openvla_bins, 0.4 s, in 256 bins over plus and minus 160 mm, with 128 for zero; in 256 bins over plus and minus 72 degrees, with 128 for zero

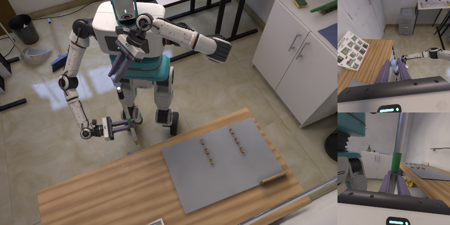R -203 61 1423, 97 -21 10, 23 84 -49, 21. L -227 -147 1047, -54 74 41, -62 -67 41, 28. Base. Camera 1309, -3 -50 -87

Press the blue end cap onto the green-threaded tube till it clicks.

128 128 128 128 128 128 0 129 131 134 128 128 128 0 128 128 128
